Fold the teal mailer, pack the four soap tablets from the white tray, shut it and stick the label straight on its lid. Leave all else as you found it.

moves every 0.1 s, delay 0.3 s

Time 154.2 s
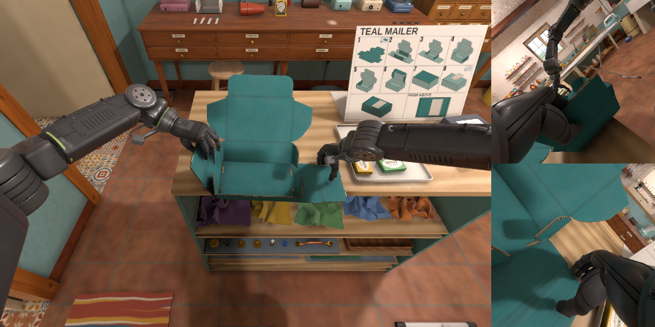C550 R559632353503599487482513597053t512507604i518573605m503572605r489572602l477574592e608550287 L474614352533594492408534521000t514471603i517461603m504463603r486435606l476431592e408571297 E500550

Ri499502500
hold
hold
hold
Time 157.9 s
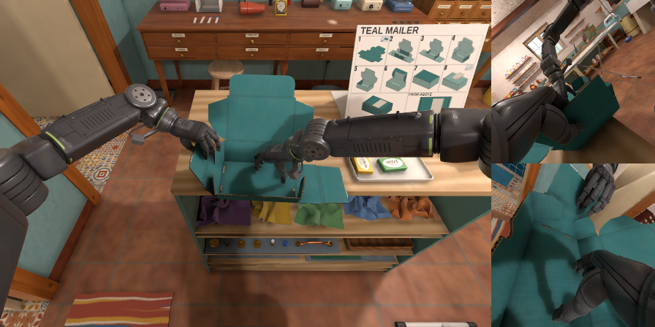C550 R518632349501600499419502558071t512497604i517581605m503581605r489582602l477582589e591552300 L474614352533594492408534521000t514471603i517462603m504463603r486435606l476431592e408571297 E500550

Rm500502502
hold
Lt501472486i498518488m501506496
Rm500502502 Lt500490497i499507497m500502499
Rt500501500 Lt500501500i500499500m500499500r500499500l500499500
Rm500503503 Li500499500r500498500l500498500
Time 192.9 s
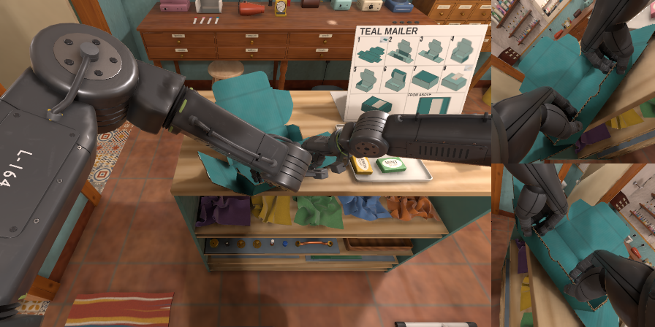C550 R542619347500600500435500576000t513533604i517546605m502542605r489539602l477540592e610545285 L516619334500600500518500402000t513467604i517455606m503457604r489461602l476459592e455536309 E500550

R467501476500509499500 L464501486500509500500
R462503470500514499500 L458503484500514500500e458491498
R466504468500517500500 L462504484500517500500
R473505470501518501500 L469505487499518500500e459501497
R479505473501518501500 L476505489499518500500t500488496r501502499e460508497
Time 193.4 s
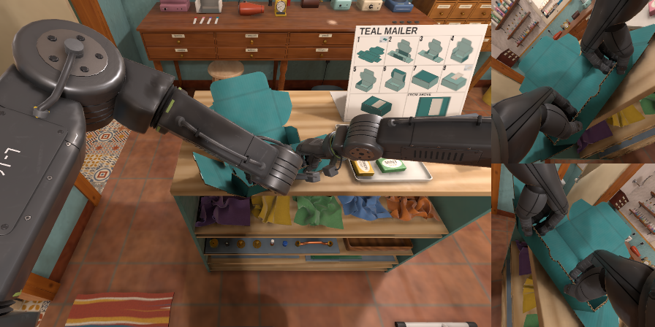C550 R537620344500600500438500578000t513533604i517546605m502542605r489539602l477540592e608546286 L511619333500600500514500401000t513467604i517455606m503457604r489461602l476459592e449535309 E500550

R482505475501518501500t500513495 L480505491499518500500
R484504477500518501500 L482505493500518500500
R485503479500517500500 L484504495500517500500
R487502480500516500500e485507513 L486503496500516500500
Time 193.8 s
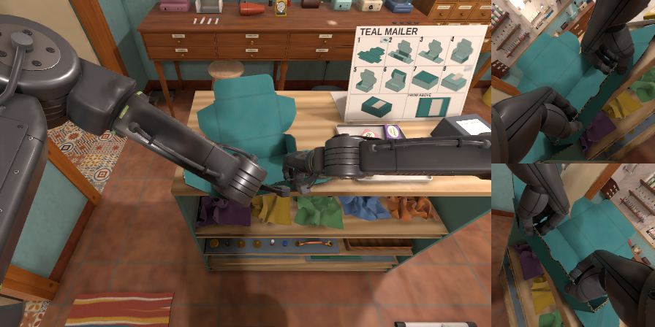C550 R529621335500600500453500588000t513533604i517546605m502542605r489539602l477540592e606551289 L501621329500600500497500400000t513468604i517455606m503457604r489461602l476459592e437534309 E500550

R488501482500514500500e484507514 L488502497500514500500e476503494
R491501486500511500500 L491501497500511500500e482504495
hold
hold
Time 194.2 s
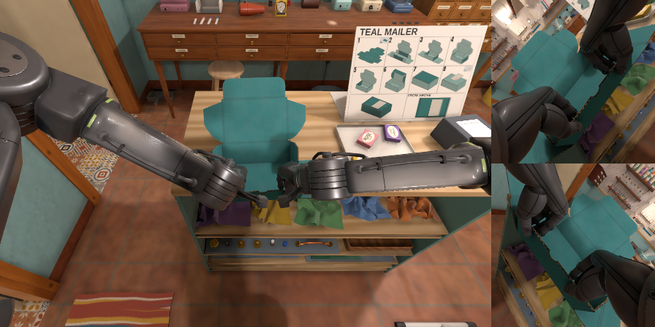C550 R525623328500600500470500595000t513533604i517546605m502542606r489539602l477540592e603555292 L496622327500600500479500402000t512468604i517455606m503457604r490461602l476459592e428535307 E500550

Rt500512496m501495497
hold
hold
hold
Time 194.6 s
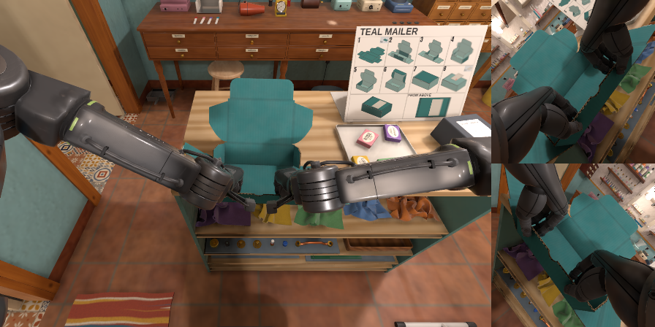C550 R522623325500600501479499598000t513533604i517546605m502542606r489539602l477540592e600556295 L494622327500600500470500405000t512468604i517455606m503457604r490461602l476459592e424536306 E500550

R500499499
L501500499
R501499499 Lt501488495m500501500r499500500
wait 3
Lt501488496r501501499
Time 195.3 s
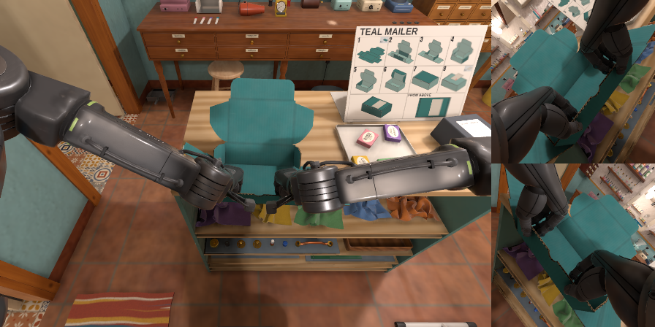C550 R522623325500600500479500598000t513533605i517546605m503542605r489539602l477540592e600556295 L494622327500600500469500405000t512468604i517455606m503457604r490461602l476459592e424536306 E500550

hold
Lt500491497i500508497
Lt500497499i500503499r499500500
Lt500501500i500499500m500499500r499499500l500499500
Lt500501500i499498500m500498500r499498500l500498500
Lt500501500i500498500m500497500r500497500l500497500
Lt500502500i500498500m500497500r500497500l500497500
Rt499513495 Lt500505500i500493500m500493501r500493500l500493500
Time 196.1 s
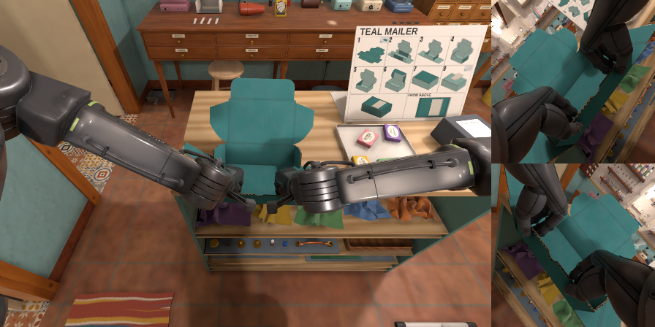C550 R523623325500600500479500598000t513533605i517546605m503542605r489539602l477540592e600556294 L494623327500600500469500405001t513470604i518454606m503457604r489461602l476459592e424536306 E500550

Lt500511500i500488500m500487501r499483501l500486500
Lt500515500i500485500m500484501r500482501l500482501
Lt500518500i500483499m500483500r500483501l500482501
Lt500517500i500484499m500482500r501483500l500481499
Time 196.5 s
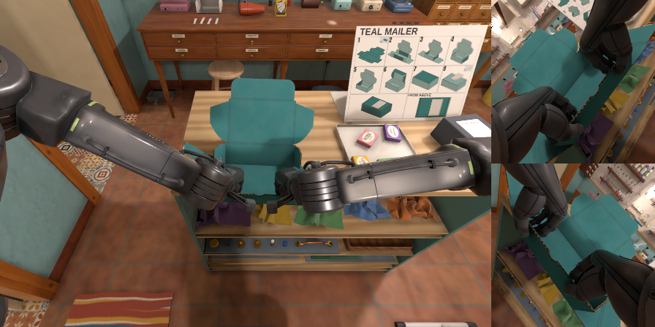C550 R523623325500600500479500598000t513533605i517546605m503542605r489539602l477540592e600556294 L494623327500600500469500405010t513473604i517449606m503451605r489455601l476453592e424536306 E500550

Lt500511500m500488500r501487500l501487499
Lt500505500r501490499
Ll501498499
Ll500499500
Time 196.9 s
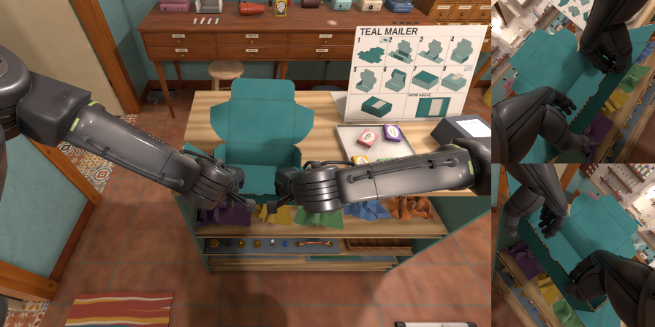C550 R523623325500600500479500598000t513533604i517546605m503542605r489539602l477540592e600556294 L494623327500600500469500405052t512494605i517428605m503429605r489431603l476428592e424536306 E500550

hold
hold
L499478498t500505500i500494500m500494500r500495500l500494498
L500460499500501500500t500506500i500493500m500493500r500494500l500494497
L502459505499507500500
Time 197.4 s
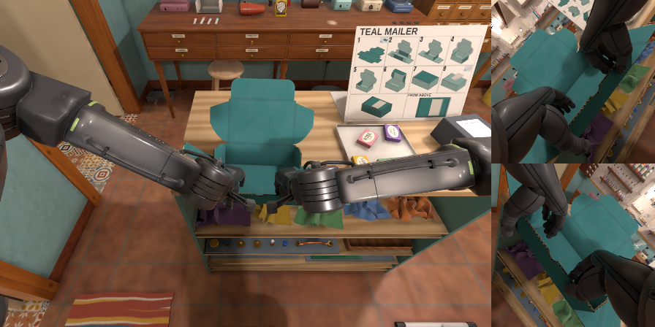C550 R523623325500600500479500598000t513533604i517546605m503542605r489539602l477540592e600556294 L494623327500600500469500405058t512497605i518426605m503426605r489424602l477425592e424536306 E500550

L504472512499515500500e493477490
L505486519499522500500
L505493523499525500500l499497499e495493495
L506496525499526500500e495500498
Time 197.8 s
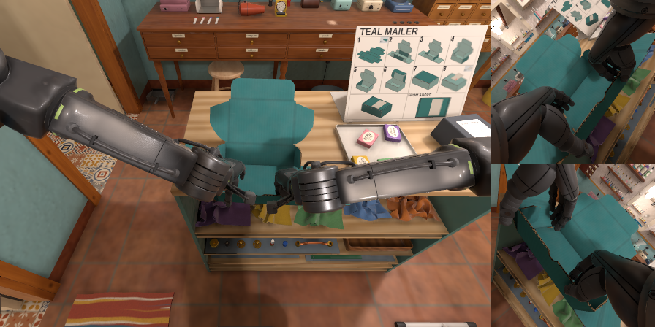C550 R523623325500600500479500598000t513533604i517546605m503542605r489539602l477540592e600556294 L494615327500600500468500405070t512502605i518419605m503419605r489419602l477421590e422531304 E500550

L506497525499526500500e497505500
L506500523500525500500e499511503
L506504521501524500500e500513504
L506507520501522499500e502516506
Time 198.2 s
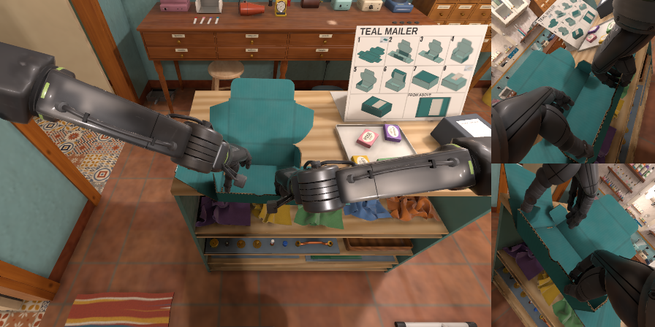C550 R523622325500600500479500598000t513533604i517546605m503542605r489539602l477540592e600556294 L496611333499600498446498416071t512503605i518419605m503419605r489418602l477419589e420527302 E500550

L506509519501522499500e503520507
L507510519501522499500e503525508
L506513518501521499500
L505527515501516499500
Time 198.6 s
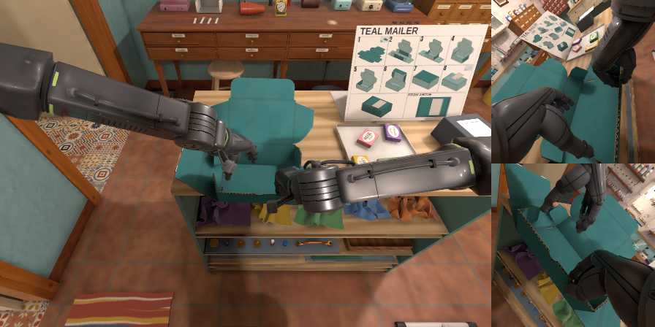C550 R523622325500600500479500598000t513533604i517546605m503542605r489539602l477540592e600555294 L498612340498600498427497432071t512503605i518419605m503419605r489418602l477418589e420530303 E500550

L502541511
L501549506e513533509
L500547504
L500537501
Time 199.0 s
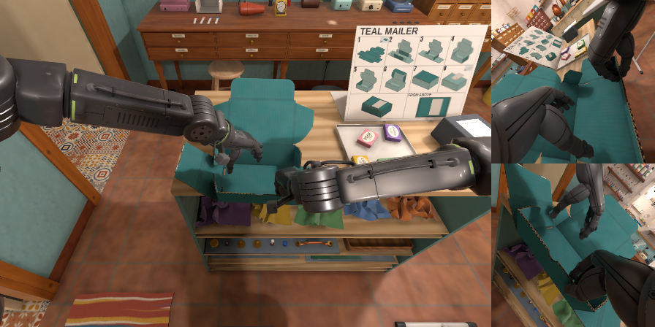C550 R523622325500600500479500598000t513533604i517546605m503542605r489539602l477540592e600556294 L500616346498600499414498449071t512503605i518419605m503419605r489418602l477418589e421537305 E500550

L499527500
L500516499
hold
hold
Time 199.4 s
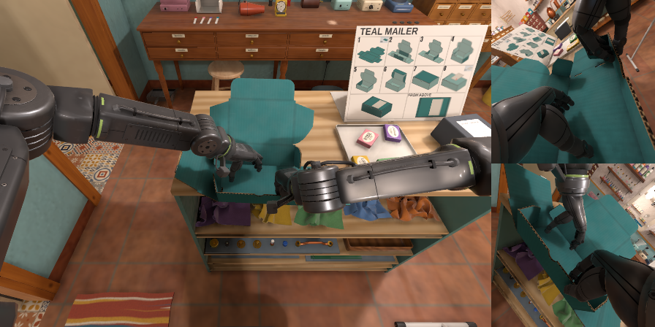C550 R523623325500600500479500598000t513533604i517546605m503542605r489539602l477540592e600556294 L500630348499600499412498453071t512503605i518419605m503419605r489418602l477418589e424547307 E500550

hold
Li500500501m500498502
hold
Rt499509497i500494498m501496498
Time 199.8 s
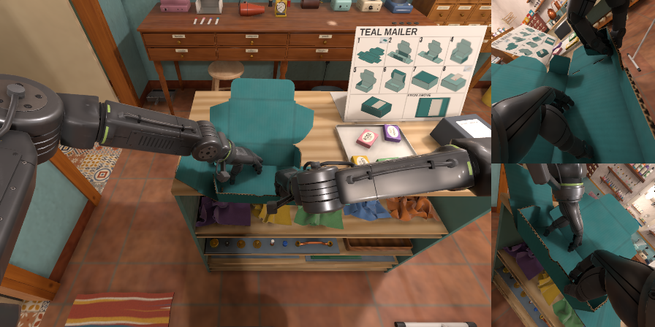C550 R523623325500600500479500598000t512533604i517546605m503542605r489539602l477540592e600556295 L500633349500600500412500453071t512503605i517419605m503420604r489418602l477418589e425549308 E500550

Rt500503499i500498499m500499499 Li500499500
Rt500499500i500501500m500501500r500501500l500501500 Lt501499500m500497502
Rt500499500i500501500m500501500r500502500l500502500 Li500499499
Rt500499500i500502500m500502500r500503500l500503500
R500500500t500498500i500503500m500503500r500503500l500503500 L499507498
Rt500495500i500506500m500507500r500507500l500507500 Lm500496502
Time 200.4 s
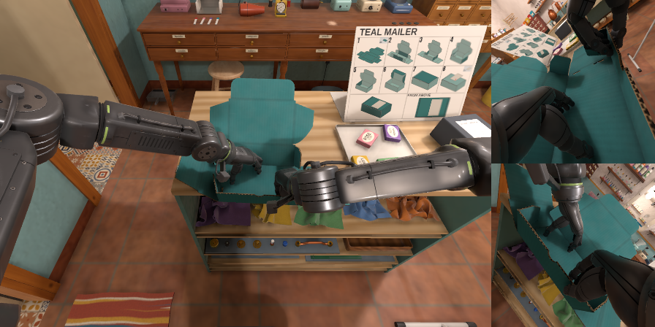C550 R523623326500600500479499598001t513531605i518547605m503543605r489539602l477540592e600556295 L500633349501600501412501453071t512503604i518419606m503420605r489418602l477418589e425549308 E500550

Rt500490500i500510500m500513500r500517501l499516500
Rt500486500i500514500m500517500r500520500l499516501
Rt500483500i500517500m500518500r500520500l499517501
Rt500482500i500518500m501518500r501513500l499517500 Lm499495502
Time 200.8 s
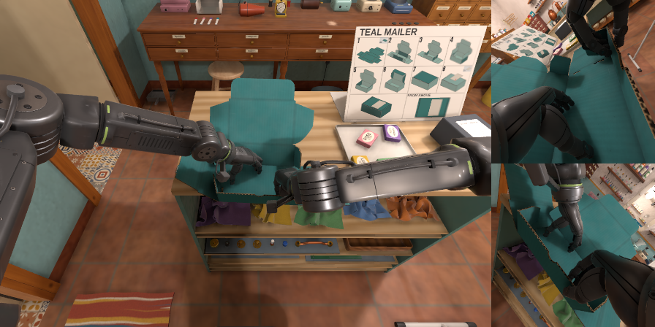C550 R523623326500600500479499598007t512528605i518550605m503547605r489544602l477545592e600556295 L500633349501600501412501453071t513503604i518419605m504420605r489418602l477418589e425549309 E500550

Rt500488500i500511500r500512500l501513499
Rt500494499r500508500
R500500500l501504499
Rl500503499 Lm499494502
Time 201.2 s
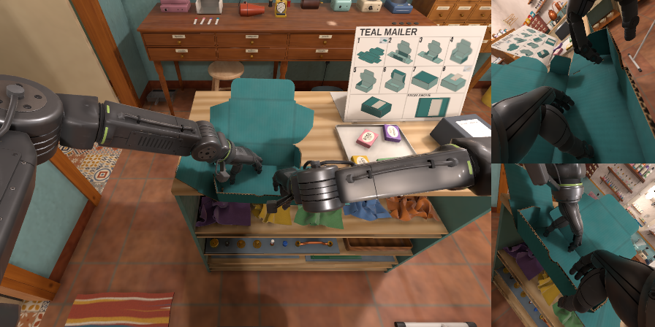C550 R523623326500600500479500598047t512510605i518570606m503569605r489567602l476568593e600556295 L500633350501600501412501453071t513503604i518418605m504420605r489418602l477418589e425549309 E500550

hold
hold
hold
Lm498493501
R501500501
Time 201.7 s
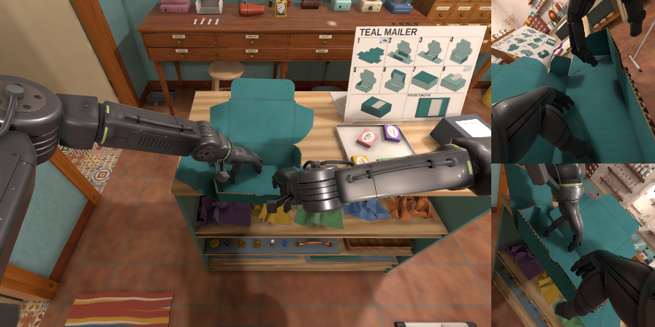C550 R523623326500600500479500598058t512504604i518575605m504575605r489575602l477576591e600556295 L500633350501600501412502453071t513503604i518418605m504420606r489418602l477418589e425549309 E500550

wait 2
Lt499500500
Lm498493501
Lm498492501
hold
R500497501
R500478500
R500460499 Lt500501500m499492500
R500460498
Lt501500500
hold
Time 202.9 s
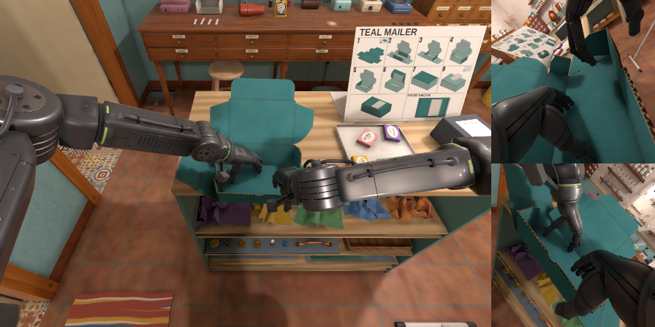C550 R523621326500600500479500598058t512504604i518575605m504575605r489575602l477575592e600555295 L500633350501600501412502453071t512503604i518418605m503419606r489418602l477418589e425549309 E500550

Lm499491501
hold
hold
R525504493502496500500t500498500i500502500m500502500r500502500l500503499e524499478
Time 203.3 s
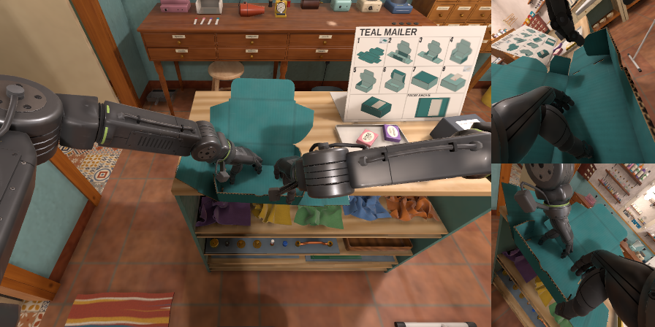C550 R523612325500600500479499598058t512504604i518575605m504575605r489575602l477575592e602550294 L500633350501600501412501453071t512503604i518418605m503419605r489418602l477418589e425549309 E500550

R550509486503492501500t500492500i500508500m500508500r500508500l500507497e549502450 Lm498491501
R572512484505488502500t500487499i500510500m500513500r500512500l500509496 Lt501501500
R579516484506487503500t500484496i500515496m500516497r500514498l499512494
R571525485511490504500t500483494i500516493m500517494r500517494l499514491
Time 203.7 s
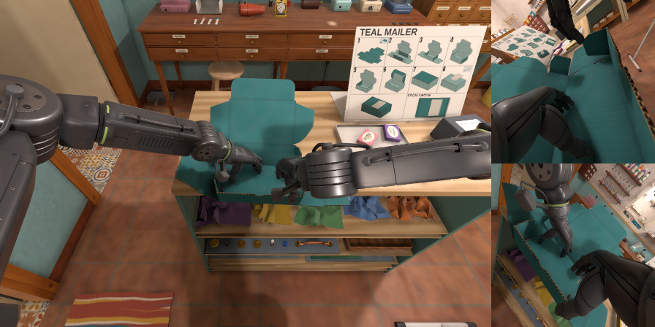C550 R526612325500600501477499597061t512503604i518576606m504576605r489577602l477577591e603550293 L501633349501600501412501453071t513502604i518418605m504419605r489418602l477418589e425549308 E500550

R560537481515494505500t499484491i500518489m500515492r500517491l499515489
R551545468519497506500t498484489i500518487m500517488r501514491l497517484
R545547455519498507500t500490491i500512491r501509493
R532537457514498505500t501494494r500507494
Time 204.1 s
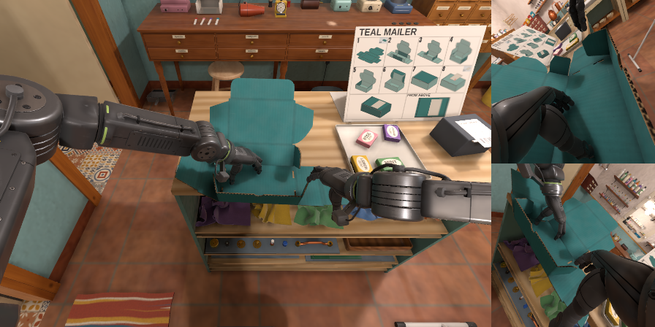C550 R547617321496599509466490593081t512483600i518595601m504596601r489596599l477591584e622553269 L500633350501600501412501453072t513503604i518418605m503419605r489418602l477418589e424549309 E500550

R518522470508498503500
R507510486 Lt500500501m499490501
Rr500501499
Lt500499500
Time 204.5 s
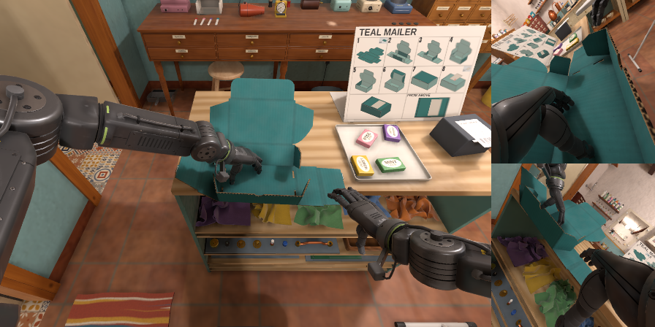C550 R559629311490596526466472590081t512470590i518610590m503610591r490608590l474605570e629558245 L500633350501600501412501453072t513503604i518418605m503419605r489418602l477418589e424549309 E500550

Lt499501500i500501501m500494501
Lt499490501i500507501m500501500
R500502501 Lt500478501i500512501m500506500
R500518500503500501500 Lt501467499i500516500m500509500
R500538499506499502500 Lt501472500i500513501m500507501
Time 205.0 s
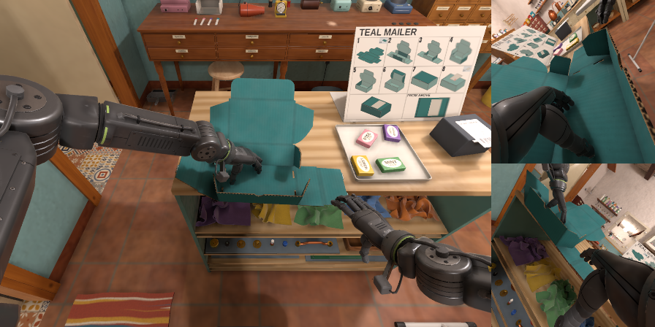C550 R561631308488595529465469588081t512469589i518610590m503611591r490611588l474606569e629557241 L500633350501600501412501453072t513503605i518418605m503419605r489418602l477418589e425549309 E500550

R499554498509498503500 Lt501481499i500508500m500503500
R498561499510498504500 L499509499499500501500t501492499i500501500m500497500
R498548513 Lt501498499i500499500m500496500
R499529529 Lt501501499i500497500m500496500
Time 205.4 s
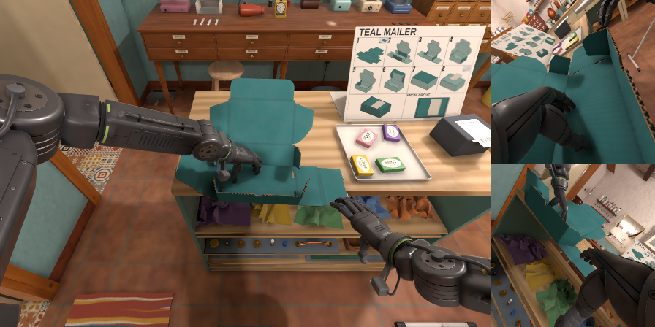C550 R561634308488595530465468588081t512469589i518610590m503611591r490611588l474606569e628559244 L500632350499600500412500452057t512495606i517426606m503425605r489418602l477418589e425549309 E500550

R500512532502499501500 Lt501503500i500496500m500496500
Lt501505500i500495500m500496500
R500500511 Lt501506500i500494500
Lt501507500
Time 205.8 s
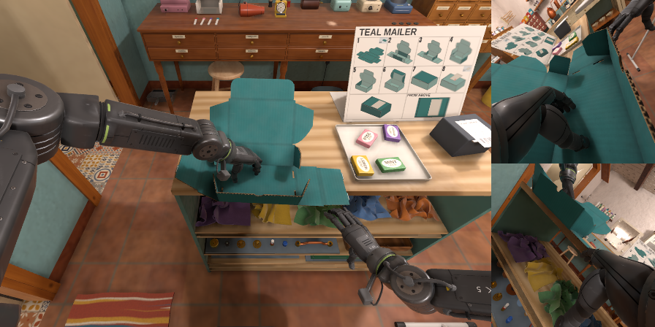C550 R561651311484591539465458584081t512469589i518610590m503611591r490611588l474606569e625568254 L500632349499600500412499452054t512492605i517427606m503424605r489418602l477418589e425549309 E500550

Lm500499500
Lt500504499i501493499
R500498501 L499508499
R500482501498500499500 Lt500503499
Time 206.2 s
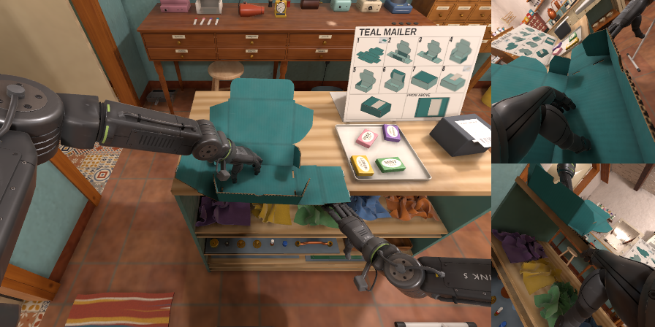C550 R561652316483590539465457583081t512469589i518610590m504610591r490611588l474606569e624569257 L500632350500600500412500452060t513496605i517427606m503420605r489418602l477418589e425549309 E500550

R501463501496500498500
R503457505494498497500m499501500
R506462510492494497500 Li500494500
R509470513491491496500 Lm500500501
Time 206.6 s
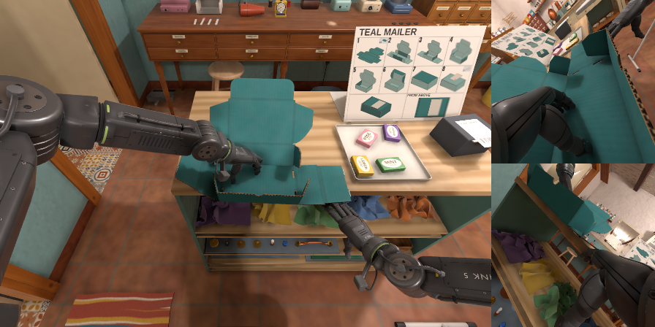C550 R561652316484590539465457583081t512469589i518610590m504610591r490611588l474606569e624568257 L500633350500600500412500452063t513499605i517426605m503420605r489418602l477418589e424549309 E500550

R511473513490488496500m499501499
R512473511491487495500
R512473510491487496500
R509473510492487496500
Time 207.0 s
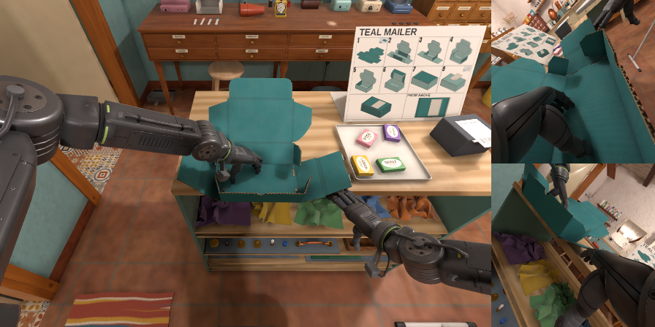C550 R563641318486593533461464585081t512469589i518610590m503610592r490611588l474606569e627561251 L500633350500600500412500452067t513501604i517423605m503418605r489418602l477418589e425549309 E500550

R506473511493486495500m500501499e501486501
R504472512493485494500e500488506
R502470513492483494500m501501499
R501469513491481493500
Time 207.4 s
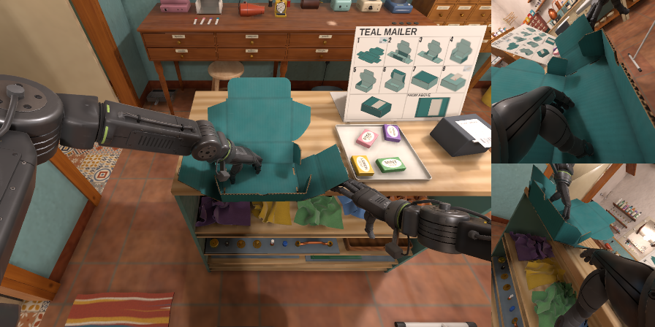C550 R567632321488597520447477582081t512469589i518610590m502611591r490611588l474606569e628556248 L500633350500600500412501452069t513501604i517422605m502417605r489418602l477418589e425549309 E500550

R498470514492478495500m501500500
R495473515494477496500e495490523
R493476517496476497500i500501499m500499501e494494525
R491478517498476498500e492498527
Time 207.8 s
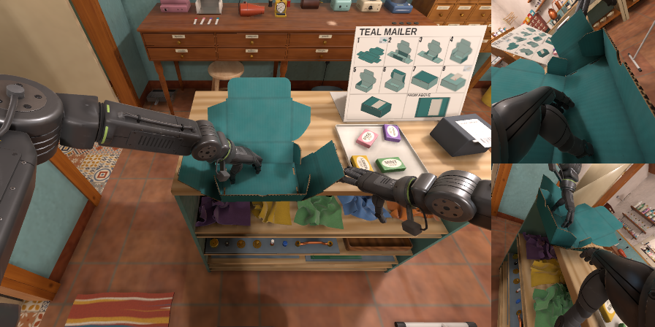C550 R569624325492599511434487574081t512469589i518610590m503611590r490611588l474606569e628552250 L500633350500600500412500452069t513501604i517422605m502417605r489418602l477418589e425549309 E500550

R488483518500477501500
R485487518501479504500
R483491518502480506500
R483494517503480508500i501502498
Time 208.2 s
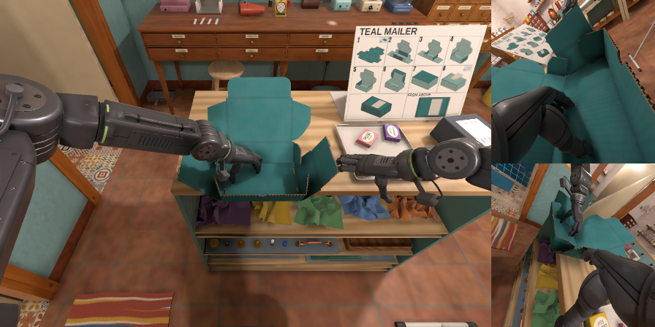C550 R568616329495600504417494556081t512469589i517609590m504611591r490611588l474606569e626549257 L500632350500600500412500452069t513501604i517422605m502417605r489418602l477418589e424549308 E500550

R488506515504482512500
R494520513505484517500
R499531512506486520500
R500536511506487522500
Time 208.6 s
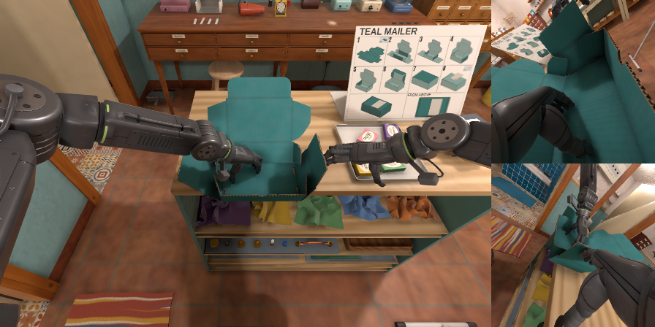C550 R564613334491600503408491539081t512469589i517609590m503611591r490611588l474606569e623549265 L500632350500600500412501452069t513501604i517422606m502417605r489418602l477418589e424549308 E500550

R488530512506488522500e484543519
R475522512505489520500i500501500e480544522
R474513510503492515500
hold
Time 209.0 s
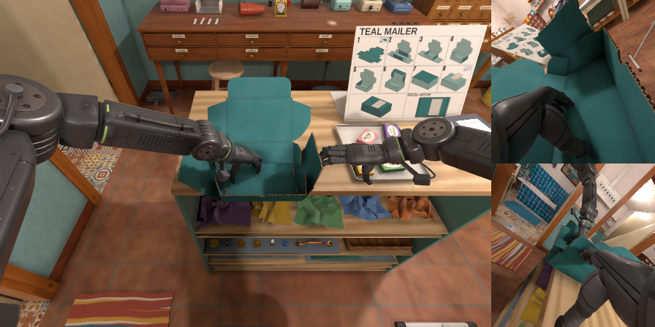C550 R562620339471596505406471519081t512469589i518611589m503610591r490611588l474606569e620557271 L500632350500600501412501452069t513501604i517422606m502417605r489418602l477418589e424549308 E500550

hold
Ri499499501
hold
hold
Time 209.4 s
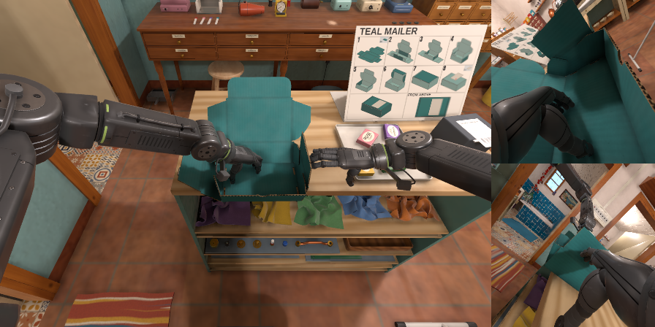C550 R555625342454588504412453509081t512469589i518611589m503610591r490611588l474606569e615568276 L500632349500600500412501452069t513501604i517422606m503417605r489418602l477418589e424549308 E500550

Ri499499500
hold
R498500500
hold
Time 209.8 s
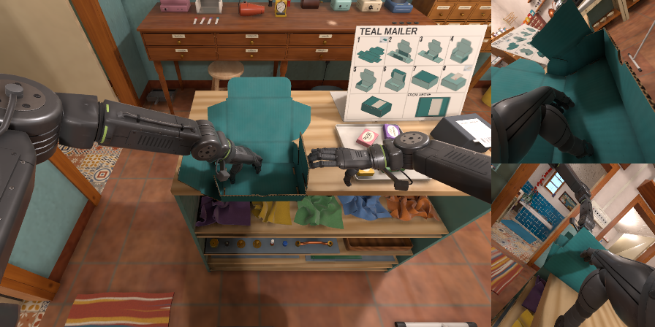C550 R554625342453588504412452508081t512469589i518611590m503610591r490611588l474606569e615568276 L500632350500600500412501452069t513501604i517422606m503417605r489418602l477418589e424549308 E500550

hold
hold
hold
R512497501500499495500
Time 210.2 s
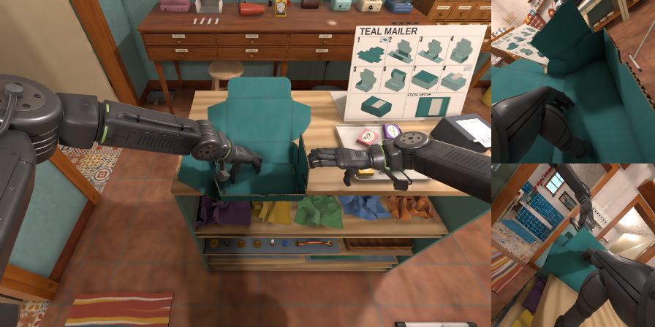C550 R554625342453588504412452508081t512469589i517610589m503610591r490611588l474606569e615568277 L500632350500600500412501452069t513501604i517422606m502417605r489418602l477418589e424549308 E500550

R524495503499499490500
R536493504499499486500
R540491505499499484500i500501500
R542490504498500483500
R542488503498500483500
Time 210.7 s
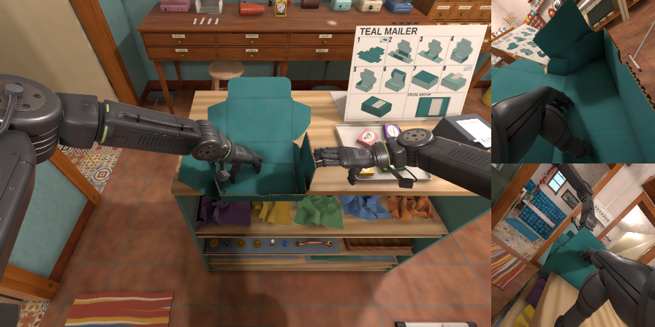C550 R558624342457590504410457508081t512469589i517610590m503610591r490611588l474606569e615567276 L500632349500600500412501452069t513501604i517421606m503417605r489418602l477418589e424549308 E500550

R542487501498500483500
R540485500499500483500
R530478501499500484500
R518470502499500485500
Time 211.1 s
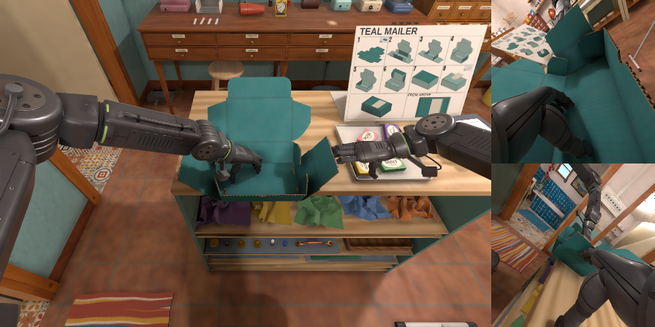C550 R571622344473596502404473508081t512469589i517611590m503610591r490611588l474606569e617563275 L500632349500600500412501452069t513501604i517421606m503417605r489418602l477418589e424549308 E500550

R508463503499500486500
R503462503499500487500
R501471502499500490500
hold
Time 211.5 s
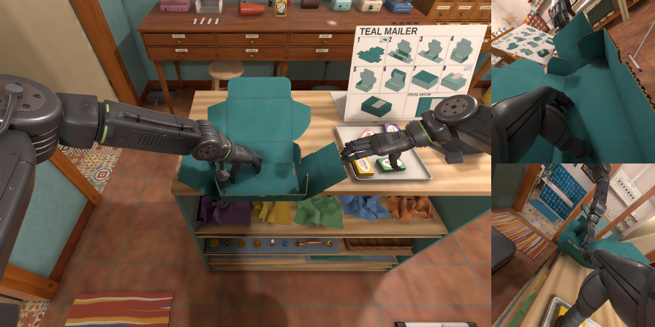C550 R581615344489599501401489508081t512469589i517611590m503610591r490611588l474606569e618558274 L500632349500600500412501452069t513501604i517421606m503417605r489418602l477418589e424549308 E500550

hold
hold
R499499500
hold
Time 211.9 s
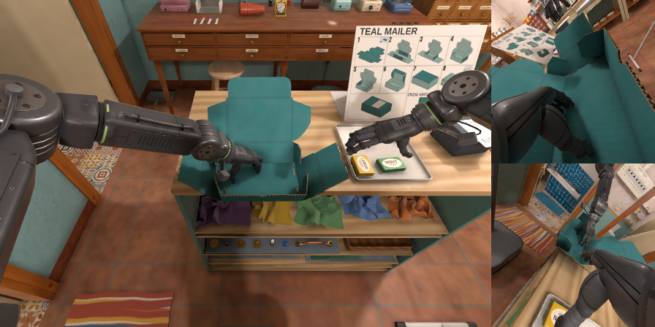C550 R582607344500600500400500508081t512469589i517611590m503610591r490611588l474606569e619553274 L500632349500600500412501452069t513501604i517421606m503417605r489418602l477418589e425549308 E500550

R497499501t500502502i501496503m500497502r500497503l501498503 L499506497
R486498503t500508507i501490508m500491507r500492507l502493508e496496508 L499503497
R473496506500499499500t500511509i500487510m500488509r500488509l502490511 L499498497
R462493508t500510507i500487509m500488509r500488509l501490510 L499494497
R455492508500498499500i500486508m500488508r500488508l501489509 L500491497
R448490509500498499500t500504502i500485506m500487505r500487505l501490507 L502491495499504501500t500502500i500499500
